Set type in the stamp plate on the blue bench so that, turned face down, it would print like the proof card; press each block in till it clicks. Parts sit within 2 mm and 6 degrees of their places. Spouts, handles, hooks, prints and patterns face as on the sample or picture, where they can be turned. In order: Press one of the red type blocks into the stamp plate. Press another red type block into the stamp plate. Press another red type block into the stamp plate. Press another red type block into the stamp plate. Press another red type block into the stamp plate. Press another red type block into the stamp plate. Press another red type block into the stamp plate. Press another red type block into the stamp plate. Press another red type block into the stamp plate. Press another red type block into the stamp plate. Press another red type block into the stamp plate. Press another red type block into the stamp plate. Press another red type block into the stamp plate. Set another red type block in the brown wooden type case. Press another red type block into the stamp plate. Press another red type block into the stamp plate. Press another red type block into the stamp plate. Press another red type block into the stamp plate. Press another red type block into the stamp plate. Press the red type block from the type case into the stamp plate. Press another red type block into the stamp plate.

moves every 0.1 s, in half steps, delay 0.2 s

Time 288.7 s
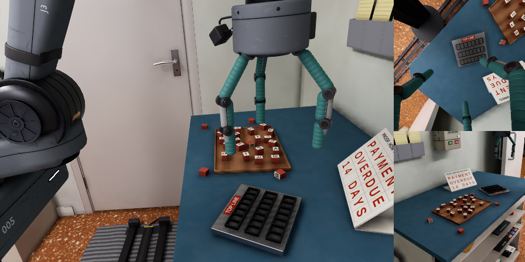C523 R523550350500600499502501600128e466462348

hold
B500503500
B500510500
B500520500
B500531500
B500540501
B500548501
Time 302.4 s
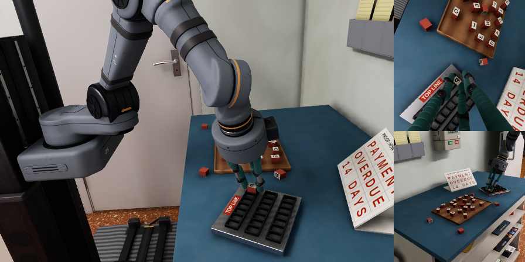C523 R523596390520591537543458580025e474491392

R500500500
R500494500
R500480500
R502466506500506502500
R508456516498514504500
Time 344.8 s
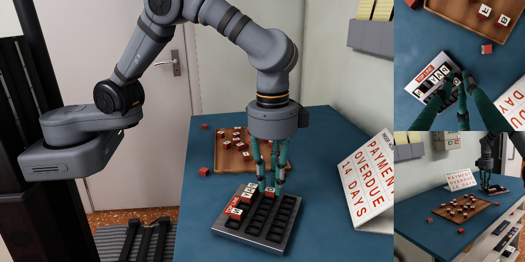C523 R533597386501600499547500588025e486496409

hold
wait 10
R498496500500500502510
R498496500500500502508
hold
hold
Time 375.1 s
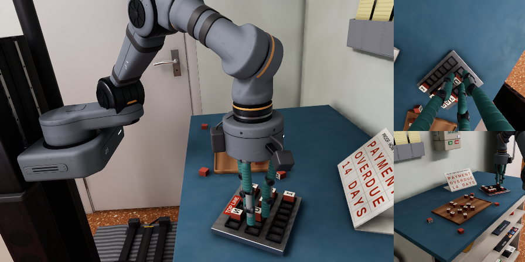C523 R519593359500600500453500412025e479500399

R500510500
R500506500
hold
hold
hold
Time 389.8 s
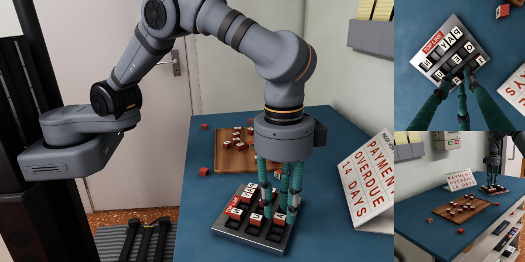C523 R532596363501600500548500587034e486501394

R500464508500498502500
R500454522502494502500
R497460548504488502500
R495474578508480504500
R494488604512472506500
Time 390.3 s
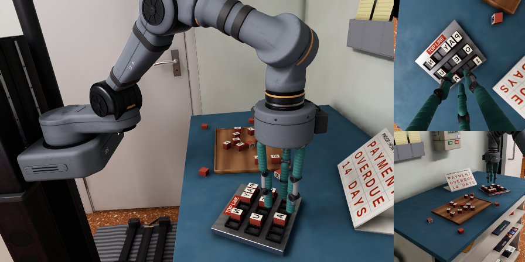C523 R532589365500600501547500588034e485499395

R492496614514468506500
R492498618516464504500
R492500620516464504500
R492500620516464504500
R492500620518464502500
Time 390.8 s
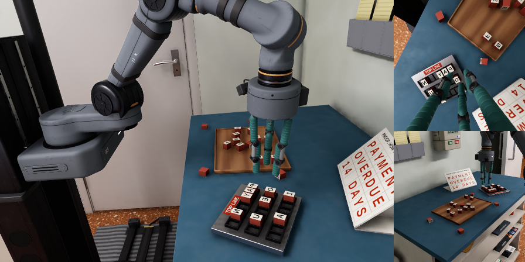C523 R531585393495599510522491597034e484493408

R490500618520466500500
R490500616520466500500
R492498616518466500500e509504550
R492500618518466498500
R492500618520466498500
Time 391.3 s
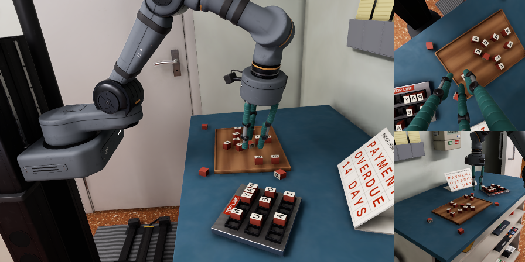C523 R528585425487597523489476596034e485491420

R492500614520468496500
R494504608518472496500
R492510598514478496500
R493518572510488498500
R491522540
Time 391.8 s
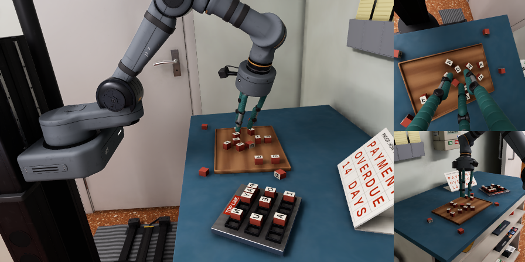C523 R526586457480592534460461583034e487493434

R496518514502500500500
hold
R500500500
hold
hold
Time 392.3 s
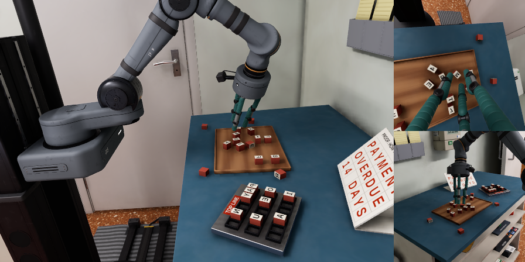C523 R524590468479591536455458579034e489494439

R498508504
R494518508
R492526512500498500500
R492528512
R494526510
R496520506
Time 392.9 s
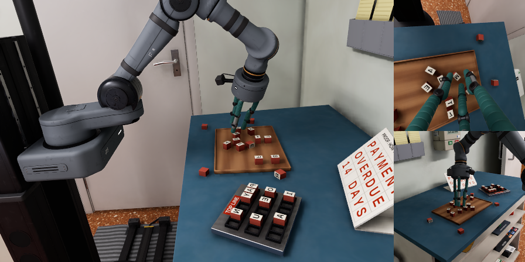C523 R523593469479591536454458578034e489495440

R496512504
R498504502
hold
hold
R500502500500500500466
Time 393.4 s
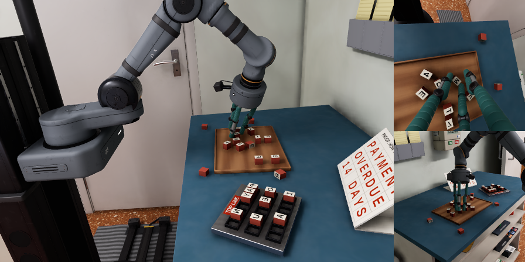C523 R522598471478591536454458578034e490496441

R500502502
R500502502
hold
hold
hold
hold
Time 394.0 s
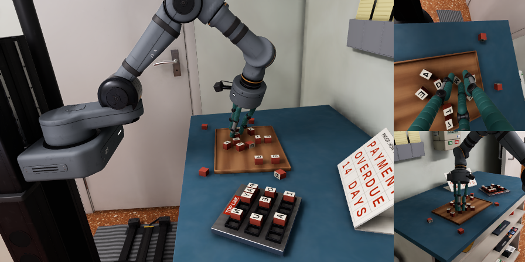C523 R522598471478591536454458578026e490496441

hold
hold
R500486500
R500470498
R498454492500496498500
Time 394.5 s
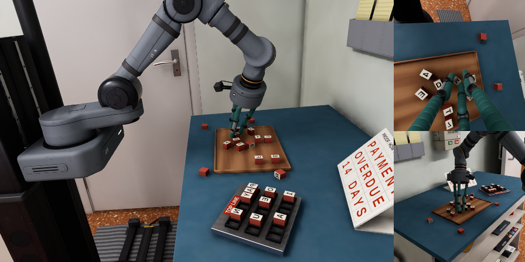C523 R522598471478591536454458578025e491496441

R496446480500490496500
R495456456496476492500
R491470430494460488500
R489486414492446486500
R488494402490438484500
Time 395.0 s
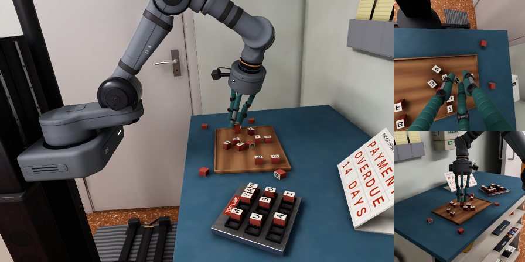C523 R521586464479592532442462572025e485491439

R488498398490434486500
R488498396490432490500
R490498396490432492500
R492498396490430494500
R492498398490430498500
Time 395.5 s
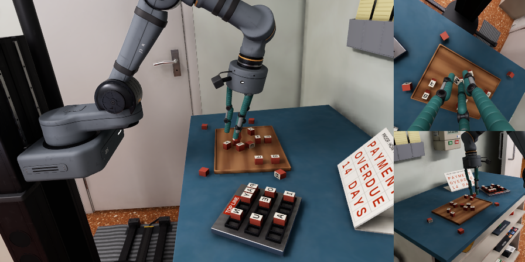C523 R518584437479597511407476527025e481488430

R492498398488432502500
R492496396488432504500
R494496396490432506500
R494496398490432510500
R496496398490432514500
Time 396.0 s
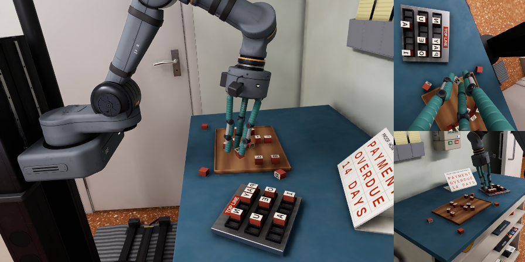C523 R516583408479597488409476467025e479487422

R498498400490434516500
R498502404490440516500
R495514420492454514500
R497526440494470510500
R499534466498486504500
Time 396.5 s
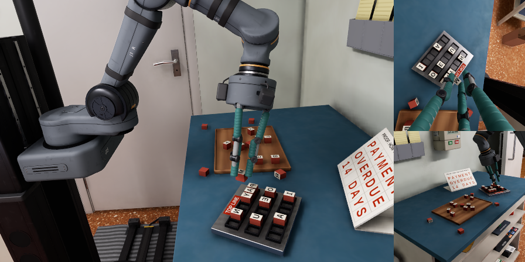C523 R515583381479592467447461425025e479488414

R500530488498496500500
R500518498500498500500
hold
R500500500
hold
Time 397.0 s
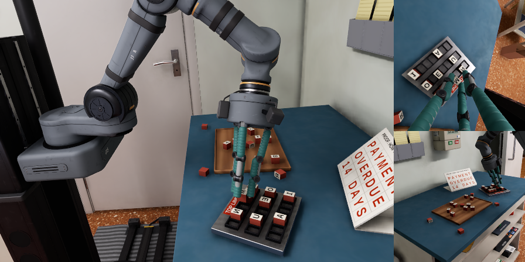C523 R515590375480591463457458420025e482490411

hold
hold
R502506500500502500500
R502512500500504500500
R502518500
R502520502
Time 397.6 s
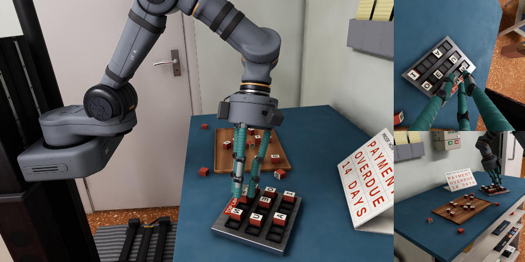C523 R515591375479591464456458421025e482490410

R500516502
R500510500
R500506500
hold
hold
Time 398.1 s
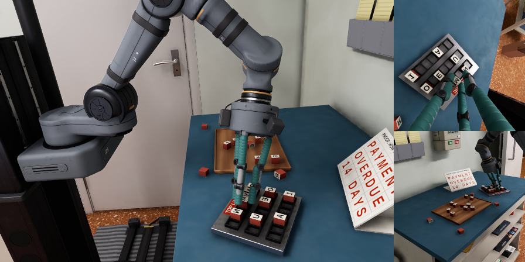C523 R515595375479591464455458421025e484492410

hold
R498510498
R498518498
R498522498
R496526496
hold
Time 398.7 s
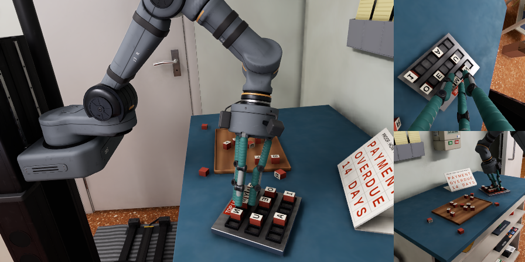C523 R515596375480591463455458421025e485492410

hold
hold
R498516498
R498506500
R500500500
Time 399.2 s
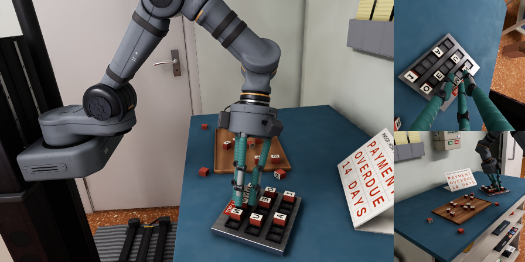C523 R515596375480591463455458421025e485493410

R500496500
hold
hold
hold
hold
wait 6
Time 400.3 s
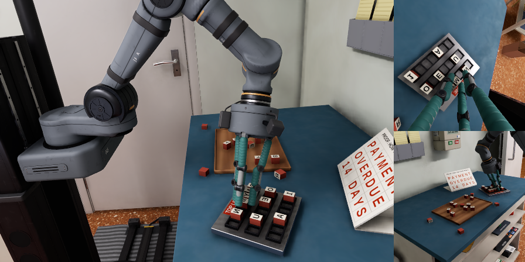C523 R515596375480591464455458421025e484492410

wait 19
R500496500500500500510
R500496500500500500508
hold
R498502502500502502500
R498498502
R500484502
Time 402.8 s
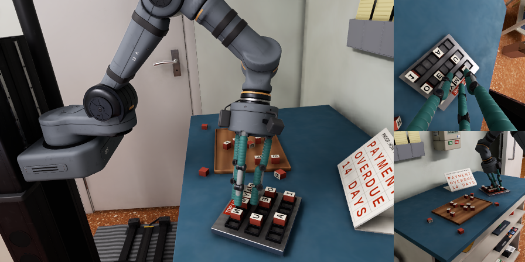C523 R515595374480591463455458421034e484492410

R500468504
R504458514500504498500
R507456532502510494500e484484526
R515468562504520488500
R523482588504528484500
